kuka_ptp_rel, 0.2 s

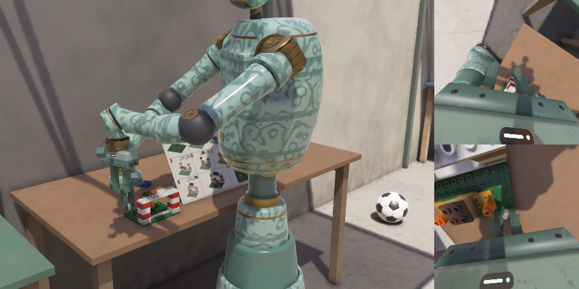R joints 51 17 -83 59 80 -78 -51, 461 -131 39, -1 1 -100, 87 49 0, 14. L joints 60 20 -71 79 94 -111 -49, 487 107 200, 0 1 -100, 67 -74 -1, 34. Torso joints 458. Base. Camera 523 1390 692, -24 -93 -28, -97 25 -1

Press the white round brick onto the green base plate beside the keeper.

R: GRIP(8.0)
